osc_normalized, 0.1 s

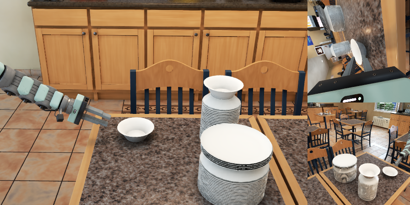R 479 23 823, 92 0 -40, -40 0 -92, 24. Base. Camera 677 -1238 1581, 0 88 -47, 100 1 1

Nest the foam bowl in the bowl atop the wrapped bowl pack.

[0.047, -0.004, -0.035, 0.000, 0.000, 0.000, 0.56, 0.000, 0.000, 0.000]
